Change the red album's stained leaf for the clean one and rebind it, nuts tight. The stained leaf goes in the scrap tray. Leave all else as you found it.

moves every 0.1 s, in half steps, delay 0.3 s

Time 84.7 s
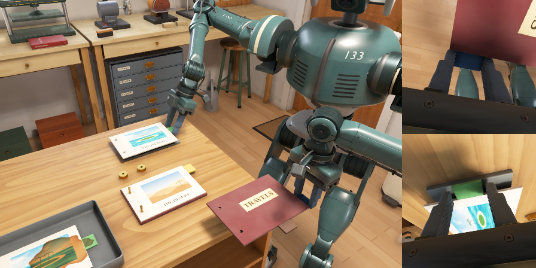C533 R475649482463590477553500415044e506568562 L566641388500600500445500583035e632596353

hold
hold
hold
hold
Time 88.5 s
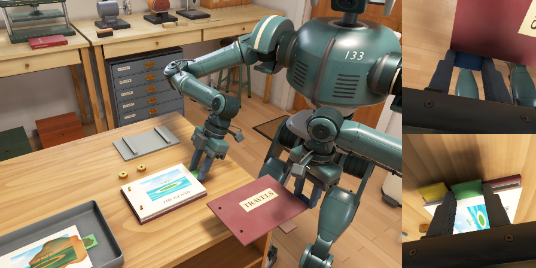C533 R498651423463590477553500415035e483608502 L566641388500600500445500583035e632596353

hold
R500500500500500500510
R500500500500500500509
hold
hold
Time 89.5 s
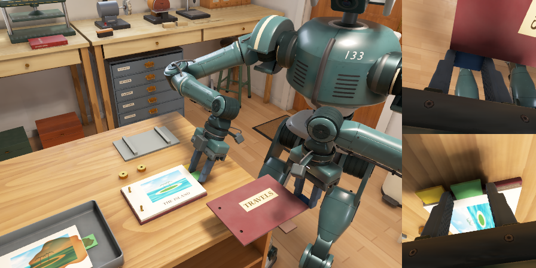C533 R498651423464590477553500415044e483607502 L566641388500600500445500583035e631596353

R439460514515468490500 L414502538
R410486522524452485500 L408502540
R396500524528444480500 L408502540
R392502524528440480500 L408504540
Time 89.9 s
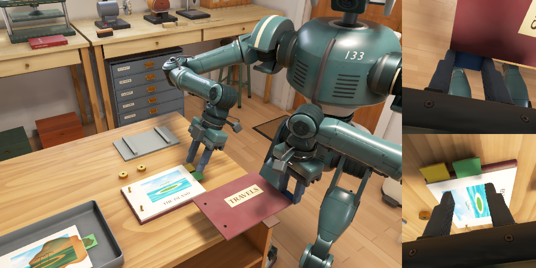C533 R494640424468592477560501420041e481601505 L553642394501600500445501583035e615597358

R393504528528440480500 L408504540
R397506528528442482500 L407502543
R418520523522452487500 L408502540
R446536515515468492500 L412502538
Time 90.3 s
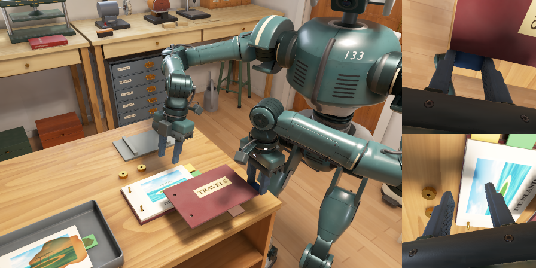C533 R472640429488599488587504451041e479595510 L534643402501600500445501583035e597596367

R473542508508484497500 L428504532
R492538503502494500500 L443506526
R500522500 L458508518
R500508500 L467506512
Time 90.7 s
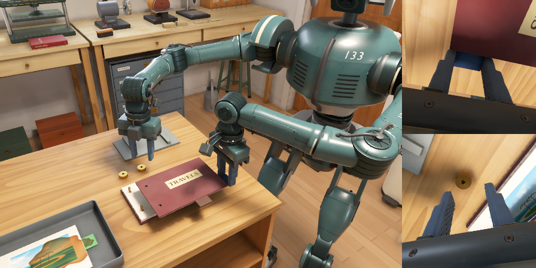C533 R457644433500600500598500479041e479595505 L516644411501600500445501583035e582594381

R500502500 L481504507
hold
hold
hold
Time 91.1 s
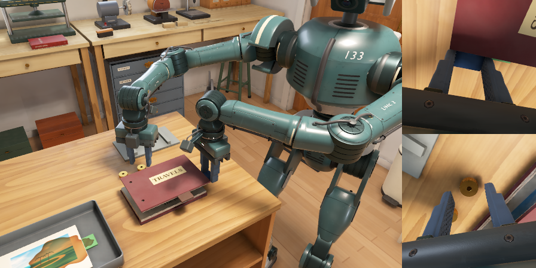C533 R457648433500600500598500480041e479597505 L507645414500600500445500583035e577593388

R500512502500500500495 L500506500
R498526502 L498512502
R498532502 L498514502
R500528500500500500477 L498512502
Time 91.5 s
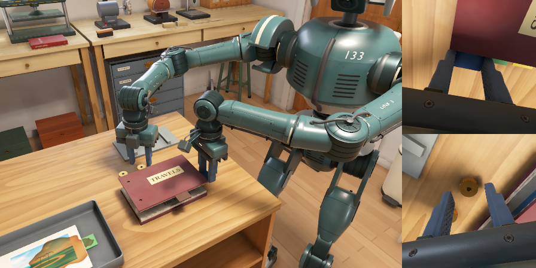C533 R457649433500600500598500480040e480597505 L507646414500600500445500583035e577594388

R502516500 L500512500
L500510500
R500502500 L500510498
L500512498
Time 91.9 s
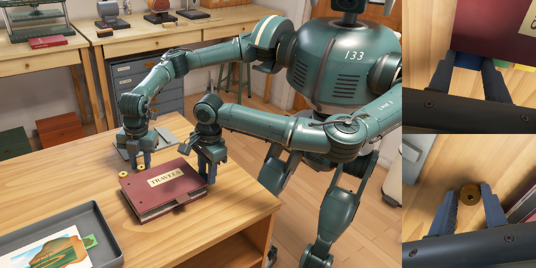C533 R456655434500600500598500480024e480599505 L507649415500600500445500583035e577595388

L500514500
L498514500
L498510500
hold
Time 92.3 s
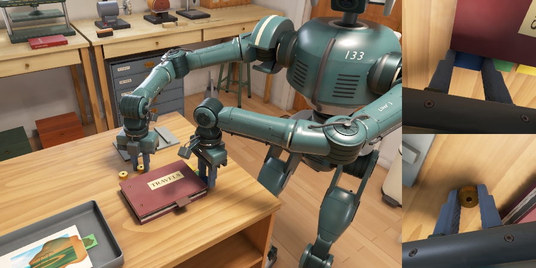C533 R456655434500600500598500480023e480599505 L507651415500600500445500583035e577596389

hold
L500502500500500498510
L500502500500500500509
hold
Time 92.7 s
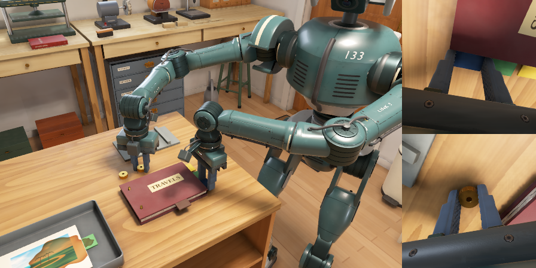C533 R456655434500600500598500480023e480599505 L507653415500600500445500583035e577597389

hold
L500500500
L500486500
L500470500500502500460
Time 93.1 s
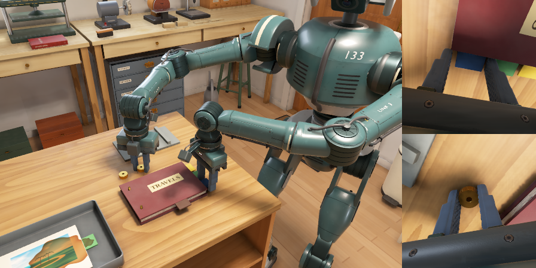C533 R456655434500600500598500480023e480599505 L507653414500600500445500583044e578597389

L494458499499506504460
R500498500 L488456498496512513465
R500484500500496500500 L477474497491520525500
R500464498500492500500 L467494496487528536500
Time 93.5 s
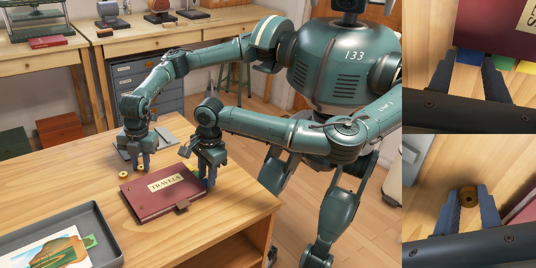C533 R456655434500600500598500480023e480599505 L506648415498600500446499584026e577594388

R501442490500486500500 L461506497483534543500
R505436473500480500500 L461510497485536542500
R510456438500478500500 L463510497485536542500
R517484403500476500500 L466508499485534542500
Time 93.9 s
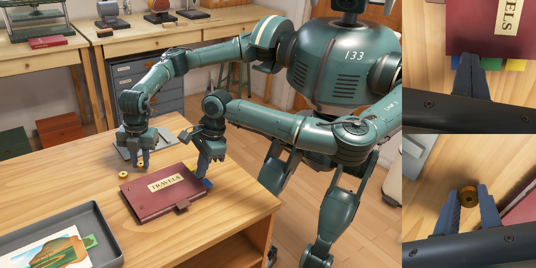C533 R457648433500600500599500486023e479596504 L500645414474596493464497593000e581594383

R521500386500476500500 L474512499490524532500
R521502384500476502500 L484516498494514519500
R518500393498478502500 L492516501
R516500405498480502500 L498518500
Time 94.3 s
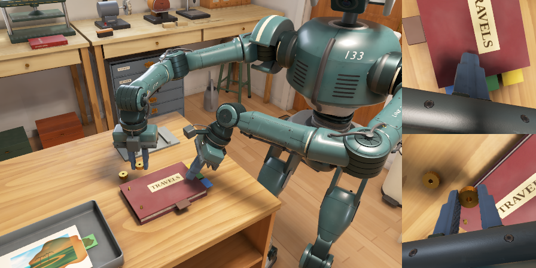C533 R460643415501600500600499503023e481595487 L493647413447585494487499599000e586598377

R511506434500486500500 L500512500500500500500
R507512463500492500500
R500512486
hold
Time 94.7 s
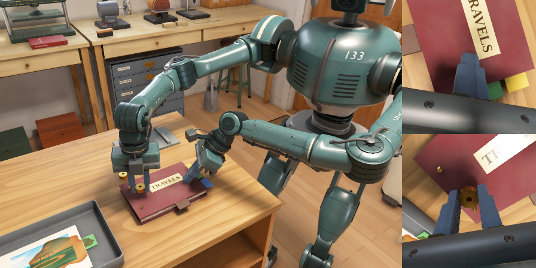C533 R464643395500600501598500518023e488593466 L492649414443582494490500600000e587599377

hold
hold
R499502492
R502504482
R503504475
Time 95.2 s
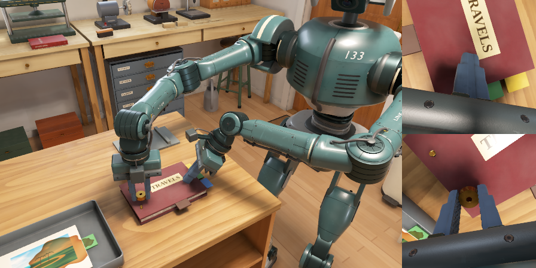C533 R464644394500600500598500518023e489593465 L492649414443582494490500600000e587599377

R501504480
R500504488
R499506494
R500508498
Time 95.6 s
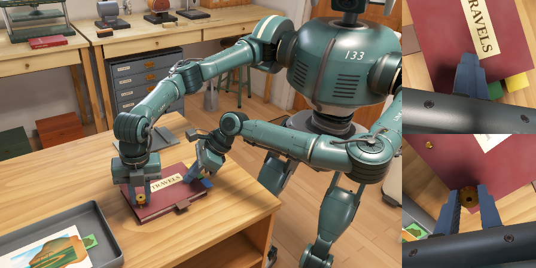C533 R464645391500600500598500518023e492592460 L492649414443582494490500600000e587599377

R500510500
R498510500
R498510500
hold
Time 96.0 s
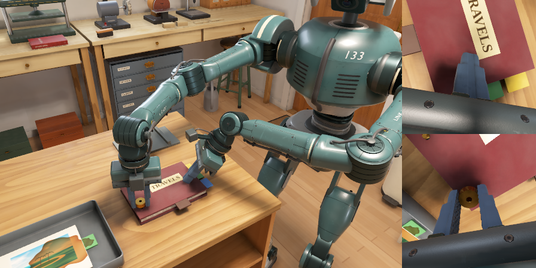C533 R464646389500600500598500518023e493593459 L492649414443582494490500600000e587599377

hold
R500504500500546500500
R500504500498594500500
R500504500498616502500
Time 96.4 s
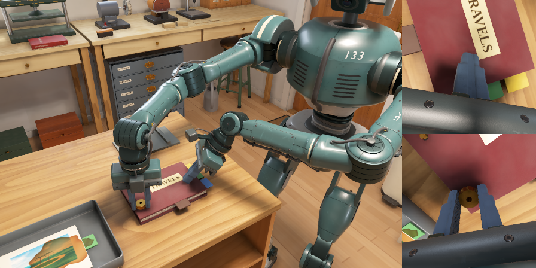C533 R464647389500600500598500518023e493593458 L492649414443582494490500600000e587599377

R498504500500616502500
R498504500500616500500
R498504500500616500500
R498504500500618500500
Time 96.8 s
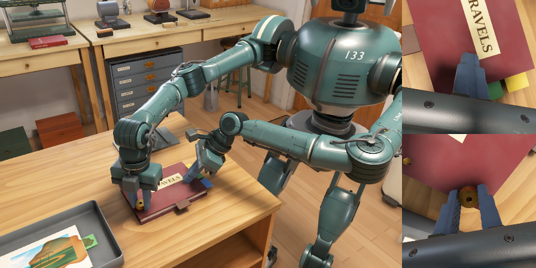C533 R464647389500600500590500456023e493594459 L492649414443582494490500600000e587599377

R498504500500618500500
R498504500500616500500
R498504500500616502500
R498504500500616502500
